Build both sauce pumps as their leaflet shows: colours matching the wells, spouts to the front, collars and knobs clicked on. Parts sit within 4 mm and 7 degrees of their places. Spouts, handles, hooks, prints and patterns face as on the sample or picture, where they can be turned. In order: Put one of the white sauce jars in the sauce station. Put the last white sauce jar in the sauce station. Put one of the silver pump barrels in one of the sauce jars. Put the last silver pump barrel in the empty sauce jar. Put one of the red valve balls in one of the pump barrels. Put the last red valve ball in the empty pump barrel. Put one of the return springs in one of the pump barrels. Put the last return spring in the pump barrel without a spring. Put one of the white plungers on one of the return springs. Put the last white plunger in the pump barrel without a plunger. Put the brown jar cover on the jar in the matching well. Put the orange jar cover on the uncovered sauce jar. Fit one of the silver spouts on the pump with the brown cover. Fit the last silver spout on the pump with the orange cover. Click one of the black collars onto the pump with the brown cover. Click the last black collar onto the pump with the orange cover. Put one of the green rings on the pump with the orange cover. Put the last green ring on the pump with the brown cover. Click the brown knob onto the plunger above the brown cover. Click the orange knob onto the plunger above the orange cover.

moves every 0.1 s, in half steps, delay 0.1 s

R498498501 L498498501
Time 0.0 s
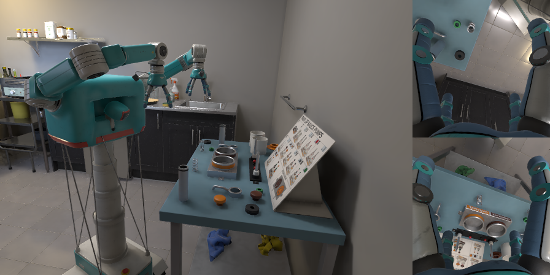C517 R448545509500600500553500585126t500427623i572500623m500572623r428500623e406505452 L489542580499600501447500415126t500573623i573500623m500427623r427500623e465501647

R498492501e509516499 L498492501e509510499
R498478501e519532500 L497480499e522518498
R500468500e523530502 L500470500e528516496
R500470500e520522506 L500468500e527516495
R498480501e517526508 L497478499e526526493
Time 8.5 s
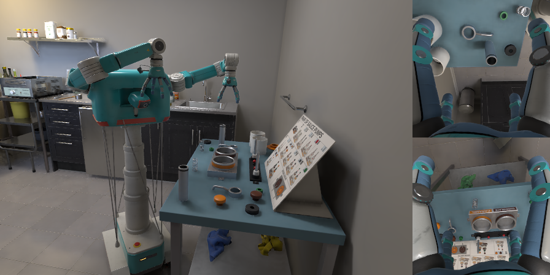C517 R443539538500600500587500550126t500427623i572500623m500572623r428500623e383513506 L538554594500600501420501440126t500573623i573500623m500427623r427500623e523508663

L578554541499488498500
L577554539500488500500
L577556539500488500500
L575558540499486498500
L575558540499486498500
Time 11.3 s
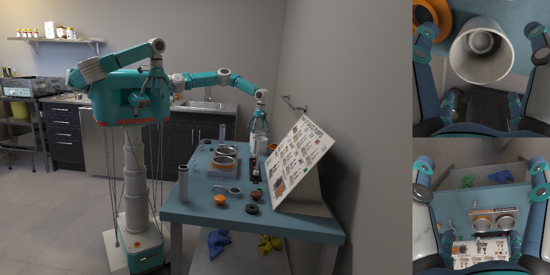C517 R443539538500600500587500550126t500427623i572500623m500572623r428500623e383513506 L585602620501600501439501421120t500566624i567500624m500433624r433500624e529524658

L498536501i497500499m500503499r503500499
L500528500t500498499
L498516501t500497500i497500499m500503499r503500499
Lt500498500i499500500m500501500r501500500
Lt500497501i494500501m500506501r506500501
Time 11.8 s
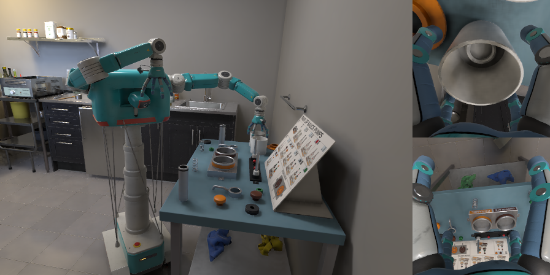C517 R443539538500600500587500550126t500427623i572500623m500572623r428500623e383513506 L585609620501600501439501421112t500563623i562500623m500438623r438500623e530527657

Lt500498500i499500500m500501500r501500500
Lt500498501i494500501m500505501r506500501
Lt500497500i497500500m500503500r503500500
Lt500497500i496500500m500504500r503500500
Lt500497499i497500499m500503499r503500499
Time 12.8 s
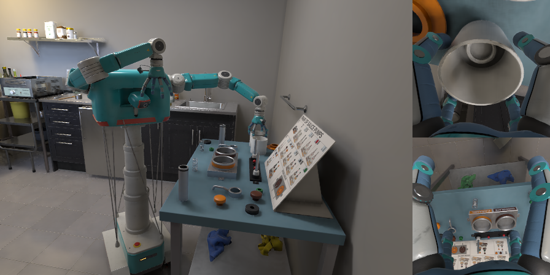C517 R443539538500600500587500550126t500427623i572500623m500572623r428500623e383513506 L585608620501600501439501421092t500553623i552500623m500448623r448500623e530527657

Lt500497500i501500500m500500499r499500500
Lt500497500m500499500
Lt500496500i492500500m500508500r508500500
Lt500490500i480500499m500520499r520500499
Lt500483498i471500495m500531495r529500495
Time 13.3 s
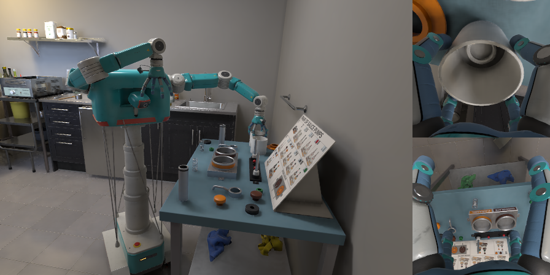C517 R443539538500600500587500550126t500427623i572500623m500572623r428500623e383513506 L585608620501600501439501421089t500551623i551500623m500449623r449500623e530527657

L501494502t500482498i471500495r528500495
L500472500
L499442498
L493414497
L489396490
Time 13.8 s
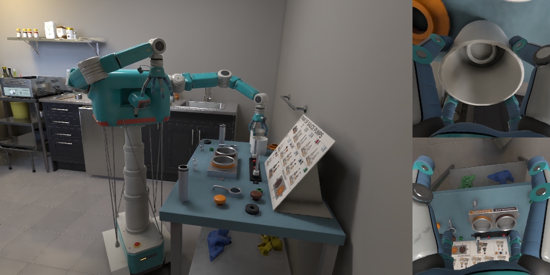C517 R443539538500600500587500550126t500427623i572500623m500572623r428500623e383513506 L585598619501600501439501421086t500550623i550500623m500451623r450500623e528522659

L483392480
L474396469
L463406457
L453418445
L443436432
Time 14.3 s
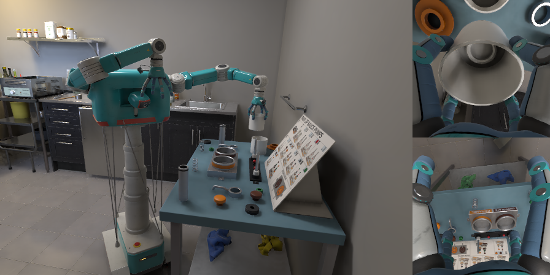C517 R443539538500600500587500550126t500427623i572500623m500572623r428500623e383513506 L577572609501600501439502421086t500550623i550500623m500451623r450500623e526514660

L437454424
L432472420499500503500
L430488416
L430500416
L430510419500500500500e514512451
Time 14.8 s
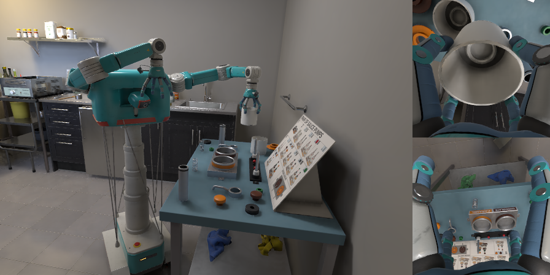C517 R443539538500600500587500550126t500427623i572500623m500572623r428500623e383513506 L559566587500600501439501421086t500550623i550500623m500451623r450500623e529516652

L431518418e513516446
L432524420e513522442
L434530421e511526439
L434534421e508526434
L436538425e504526431
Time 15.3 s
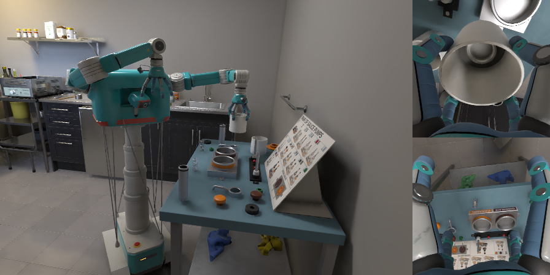C517 R443539538500600500587500550126t500427623i572500623m500572623r428500623e383513506 L543573566501600501439501421086t500550623i550500623m500451623r450500623e533522635

L439538430
L450532444
L466522462
L482510483
Li472499495r528499495
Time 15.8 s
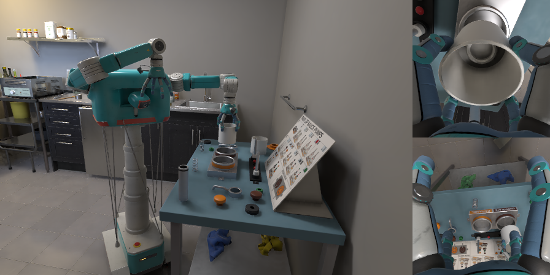C517 R443539537500600500587500550126t500427623i572500623m500572623r428500623e383513506 L530583551500600501439501421086t500550623i550500623m500451623r450500623e532528622

Li472499495r528499495
Li472499495r528499495
L500500500i472499495r528499495
L500520500i472499495r528499495
L500540500502500499500i472499495r528499495
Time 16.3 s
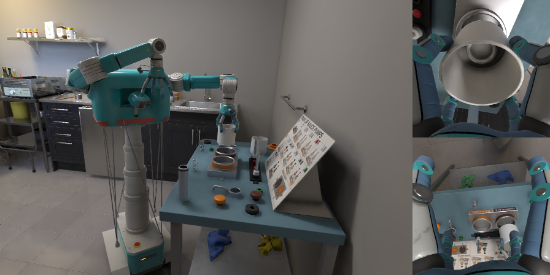C517 R443539538500600500587500550126t500427623i572500623m500572623r428500623e383513506 L530585550500600501439501421086t500550623i550500623m500451623r451500623e532529622

L501546502i472498495r528499495
L501542502499500498500i472498495r528498495
L498542501i472498495r528498495
L498540501i472498495r528498495
L499534503i472498495r528498495
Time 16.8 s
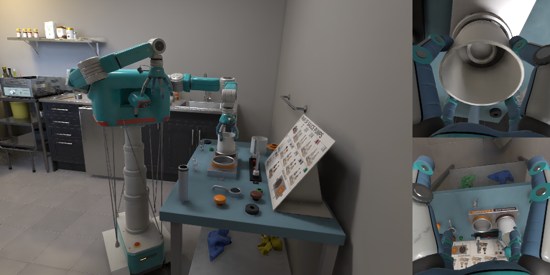C517 R443539538500600500587500550126t500427623i572500623m500572623r428500623e383513506 L530598550501600501439502421086t500550623i550500623m500451623r451500623e532534621

L499522503i472498495r528498495
L499508503i472498495r528498495
L498500501i472498495r528498495
Li472498495r528498495
Li472498495r528498495
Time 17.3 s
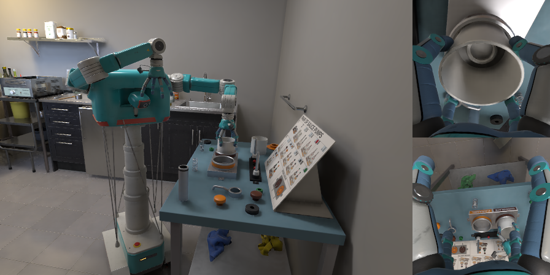C517 R443539538500600500587500550126t500427623i572500623m500572623r428500623e383513506 L530601551501600501439502421086t500550623i550500623m500451623r451500623e532536621

Lt500487499i479498497m500522497r521498497
Lt500496500i493499500m500508500r507499500
L498498501t500501500i501500500m500499500r499500500
Lt500502500i502500500m500498500r498500500
Lt500503500i503500500m500497500r497500500
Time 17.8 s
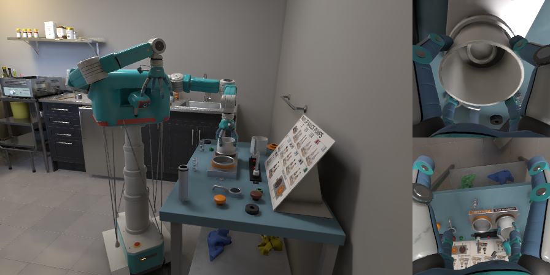C517 R443539538500600500587500550126t500427623i572500623m500572623r428500623e383513506 L530601551501600501439502421089t500551623i551500623m500449623r449500623e532536621

Lt500504500i504500500m500496500r496500500
Lt500509500i509500500m500491500r491500500
hold
hold
Li502500500
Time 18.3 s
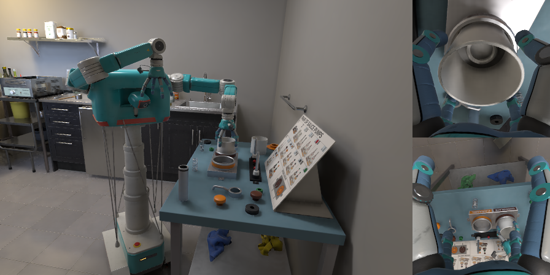C517 R443539538500600500587500550126t500427623i572500623m500572623r428500623e383513506 L530601551501600501439502421107t500560623i560500623m500440623r440500623e532536621

hold
R496498500 L501492502t500501500i502500500m500498500r498500500
R475496490e472486482 L501470502t500510500i510500500m500490500r490500500
R450494477e441468466 L501450502t500511500i511500500m500488500r488500500
R424492466e415456459 L508444509500498500500i509500500m500491500r491500500
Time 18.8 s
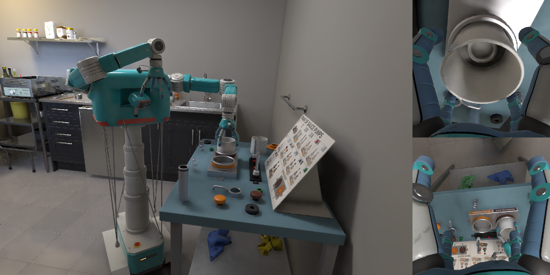C517 R438539535500600500587500550126t500427623i572500623m500572623r428500623e377510502 L531596550501600501439501421125t500569623i569500623m500431623r431500623e532533621

R409492458e396452459 L523450521500496500500
R403492455e381450466 L552462541500492500500
R400492454e381464473 L574474557500490500500
R400492454e388490476 L584486565500488500500
R402494453e394504482 L586492564500488500500
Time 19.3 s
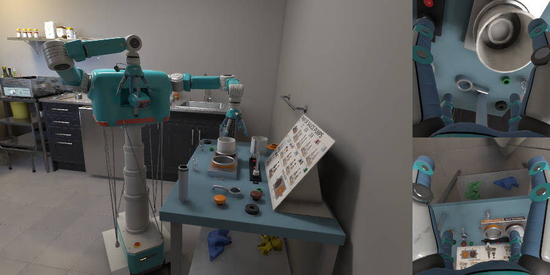C517 R414538523501600500587499550126t500427623i572500623m500572623r428500623e346500493 L543588560501600501444502417126t500573623i573500623m500427623r427500623e533528632

R402496453 L588498565500488500500
R402496453 L588504565500488500500
R402496453 L587508566500488500500
R402498453 L586514564500488500500
R402500453 L583522563500488500500
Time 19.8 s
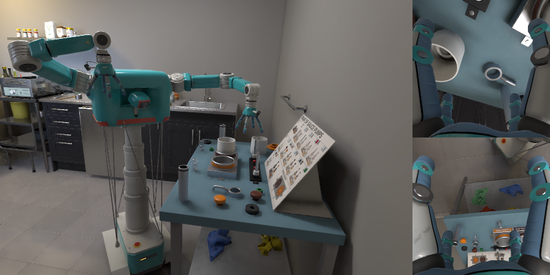C517 R387537510501600500587499550126t500427623i572500623m500572623r428500623e316504493 L567589578500600501454501411126t500573623i573500623m500427623r427500623e533528640

R402502453 L578526559499488498500
R403508455 L558530543499492498500
R409514458500500500500 L535530525500494500500
R433518469 L514518510
R458520479
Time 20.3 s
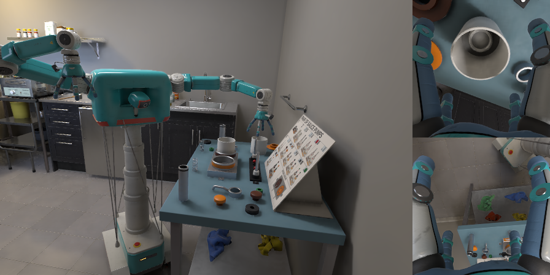C517 R362540498501600500587499550126t500427623i572500623m500572623r428500623e291508504 L583597590500600501462501407126t500573623i573500623m500427623r427500623e533532639

R480512491 L501498502
L499498503
hold
hold
hold
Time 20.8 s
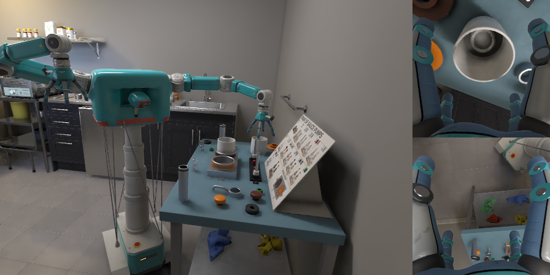C517 R358543496501600500587499550126t500427623i572500623m500572623r428500623e288509505 L583597590500600501462501408126t500573623i573500623m500427623r427500623e533532640

hold
hold
R499496503
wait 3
L497512499t500491500i491500500m500509500r509500500
L494528499t500488500i488500500m500512500r512500500
L494536499
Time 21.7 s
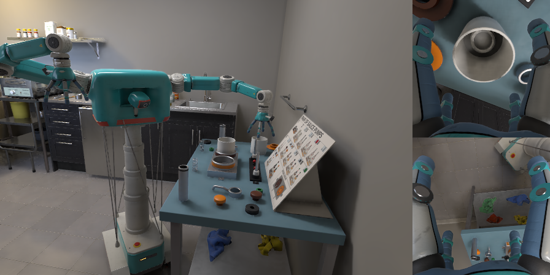C517 R358542496501600500587499550126t500427623i572500623m500572623r428500623e288509505 L583600590500600501462501408117t500565623i565500624m500435624r435500624e533533639

L497536499t500498501i497500501m500503501r503500501
L498532501t500502500i499500500m500501500r501500500
L499526503t500501500
L501514502t500498499i498500499
Lt500497500i497500500m500504500r503500500
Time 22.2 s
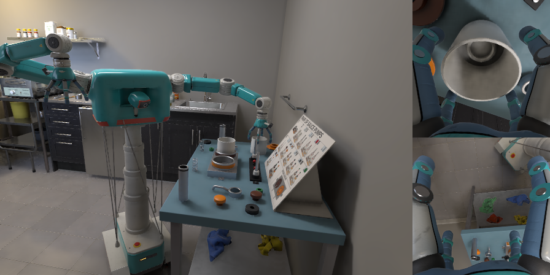C517 R358542496501600500587499550126t500427623i572500623m500572623r428500623e288509505 L582608590500600501462501408110t500563623i561500624m500439624r439500624e533537638

L498498501t500498500i500500499m500500499r500500499
Lt500496501i496500501m500505501r504500501
Lt500497500i497500500m500502500r502500500
Lt500496500i496500500m500504500r504500500
Li497500499
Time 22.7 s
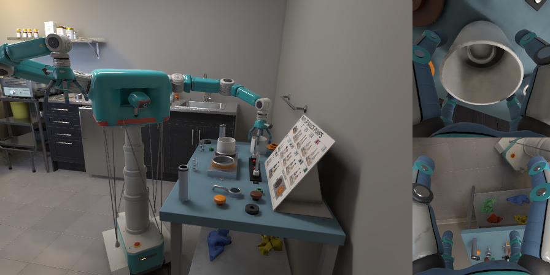C517 R358542496501600500587499550126t500427623i572500623m500572623r428500623e288509505 L582608590500600501462501408098t500556623i555500623m500445624r444500624e533537638

Lt500497499i497500499m500503499r503500499
Lt500498500i496500500m500503500r503500500
Lt500497500i495500500m500504500r504500500
Lt500497500i495500500m500505500r505500500
Lt500497500i495500500
Lt500497500i499500500m500499500r499500500
Lt500497500m500499500
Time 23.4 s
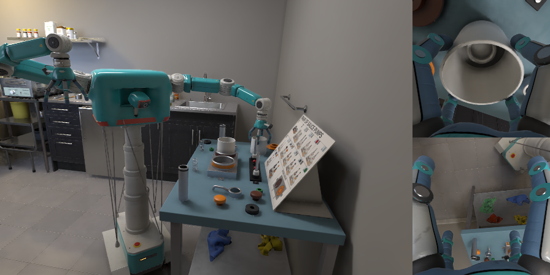C517 R358542496501600500587499550126t500427623i572500623m500572623r428500623e288509505 L582608590500600501462501408090t500551623i551500623m500448623r447500623e533537638

Lt500495500i490500500m500510500r510500500
Lt500488499i479500498m500522498r522500498
L498492501t500482498i470500495m500530495r530500495
L498470501r528500496
L498442497
L491414489m500527496
L481398481
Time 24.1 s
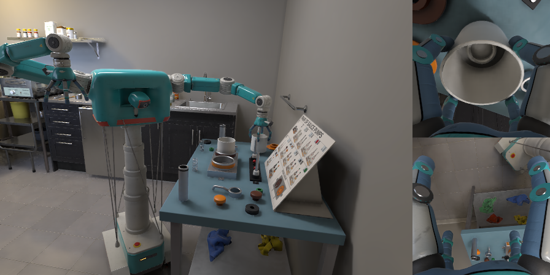C517 R358542496501600500587499550126t500427623i572500623m500572623r428500623e288509505 L582600589500600501462501408086t500550623i549500623m500450623r449500623e533532640

L471398469
L460406456
L453418445
L445430435e499474468
L437444426
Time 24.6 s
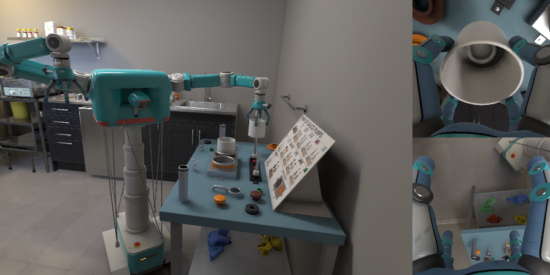C517 R358542496501600500587499550126t500427623i572500623m500572623r428500623e288509505 L572576577500600501462501407086t500550623i549500623m500450623r449500623e533523635

L434456421
L432468420
L431478418
L429488417
L429494417
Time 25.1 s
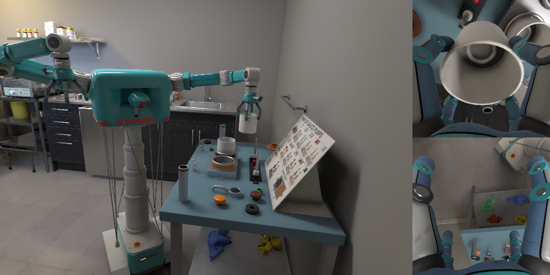C517 R358542496501600500587499550126t500427623i572500623m500572623r428500623e288509505 L554567554500600501462501407086t500550623i549500623m500450623r449500623e531522620

L429502417
L429510417
L431518418499502498500
L432526420i472501495m501527496r528501496
L436536425500500500500i472501495m501527496r528501496
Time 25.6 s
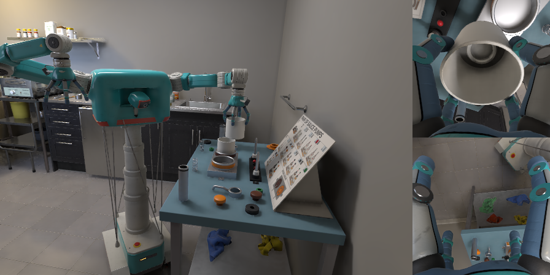C517 R358542496501600500587499550126t500427623i572500623m500572623r428500623e288509505 L535571531501600501461501408086t500550623i549500623m500450623r449500623e525525599

L443546432i472501495m501527496r528501496
L461546454i472501495m501527496r528501496
L479540478i472501495m502527496r528501496
L491522494i472501495m502527496r528501496
Li472501495m502527496r528501496
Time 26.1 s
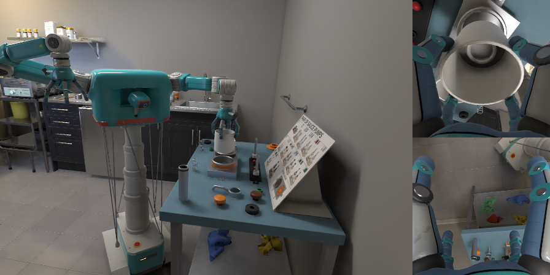C517 R358542496501600500587499550126t500427623i572500623m500572623r428500623e288509505 L525584518500600501462502408086t500550623i549500623m500450623r449500623e519531589

L498496501i472501495m502527496r528501496
Li472501495m502527496r528501496
L501500502i472501495m502527496r528501496
L503518501i472501495m502527496r528501496
L504536500i472501495m502527496r528501496
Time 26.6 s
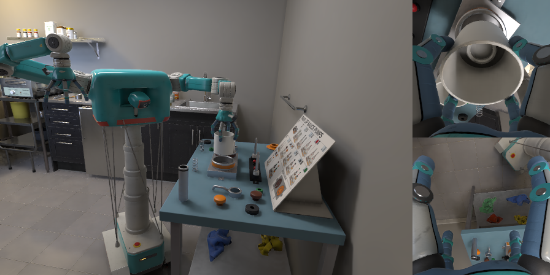C517 R358542496501600500587499550126t500427623i572500623m500572623r428500623e288509505 L525586518500600501462501408086t500550623i549500623m500450623r449500623e519532589

L504542500i472501495m502527496r528501496
L503540501i472501495m502527496r528501496
L500540500i472501495m502527496r528502496
L498540501i472501495m502527496r528502496
L499532503i472502495m502527496r528502496
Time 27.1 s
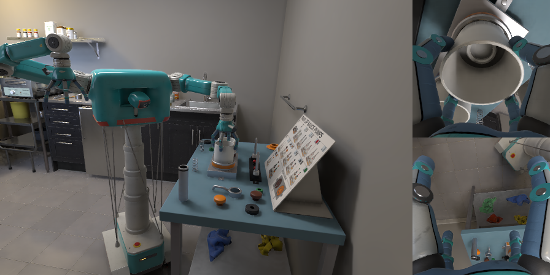C517 R358542496501600500587499550126t500427623i572500623m500572623r428500623e288509505 L525598517500600501462501408086t500550623i549500623m500450623r449500623e518538588

L501520502i472502495m502527496r528502496
L499508503i472502495m502527496r528502496
Li472502495m503527496r528502496
L498496501i472502495m503527496r528502496
Li472502495m503527496r528502496
Lt500487499i479501497m502521498r521501498
Lt500496500i493500500m501507500r507501500
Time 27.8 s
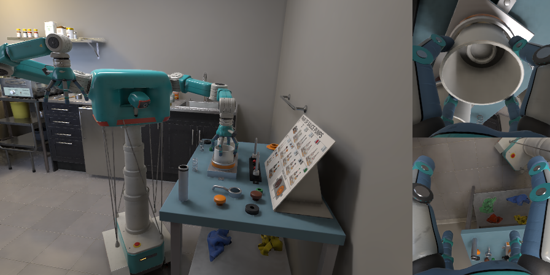C517 R358542496501600500587499550126t500427623i572500623m500572623r428500623e288509505 L526601517500600501462501408091t500552623i551500623m500448623r447500623e518540588

Lt500501500i501500500m500499500r499500500
Lt500502500i502500500m500498500r498500500
Lt500503500i503500500m500497500r497500500
Lt500504500i504500500m500496500r496500500
Lt500510500i510500500m500491500r491500500
Lt500508500r493500500
Li506500500
Lt500501500
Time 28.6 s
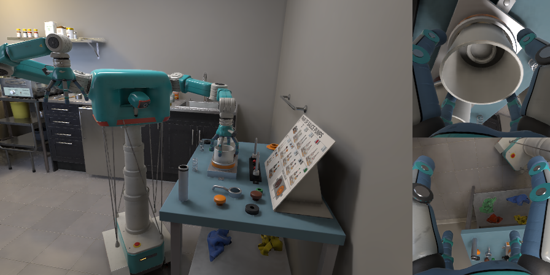C517 R358542496501600500587499550126t500427623i572500623m500572623r428500623e288509505 L526601517500600501462501408109t500561623i561500623m500439623r439500623e518540588

hold
L498492501t500492500i496500500m500504500r504500500
L498472501t500493500
L500448504t500495500i496500500m500505500r505500500
L499436517i496500500m500505500r505500500
L499434536i496500500m500505500
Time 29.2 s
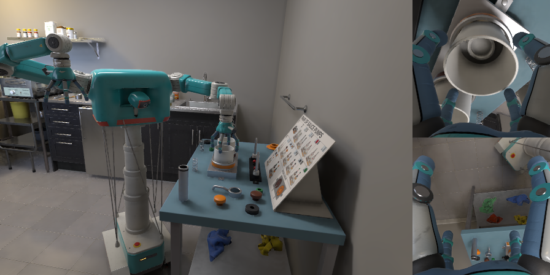C517 R358543496501600500587499550126t500427623i572500623m500572623r428500623e288509505 L525592518501600501462501408098t500555623i557500623m500444623r444500623e520535590

L502440563t500499500i496500500r503500500
L504450588t500501500i499500500m500501500r501500500
L502462600t500498500i494500500m500506500r506500500
L504472604i499500500m500501500r501500500
L503482605t500497500i495500500m500505500r505500500
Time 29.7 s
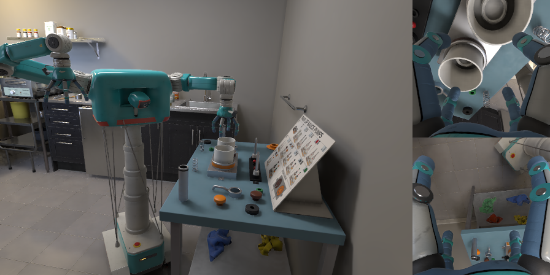C517 R358542496501600500587499550126t500427623i572500623m500572623r428500623e288509505 L526580541501600501462501408091t500553623i551500623m500449623r449500623e530528612

L503486605t500499500i502500500m500498500r498500500
L504490607
L504494607
L504496607499500503500
L504498607
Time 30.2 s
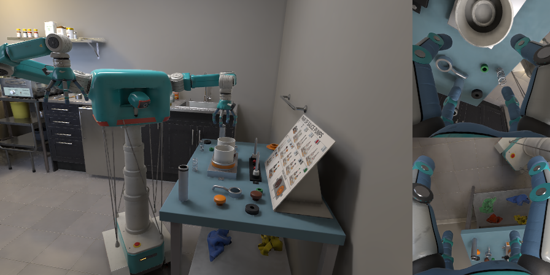C517 R358542496501600500587499550126t500427623i572500623m500572623r428500623e288509505 L527578567501600501462501408091t500552623i553500623m500448623r448500623e532522641

L504502607
L504504607
L503508605
L504512604
L506516603500498500500
